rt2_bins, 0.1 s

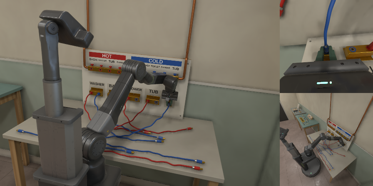R 760 -296 942, 46 1 -89, -1 100 0, 16. Base. Camera -700 -381 1531, 92 19 -34, 23 -97 6

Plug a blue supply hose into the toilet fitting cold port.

0 129 128 128 127 129 129 255 128 128 128
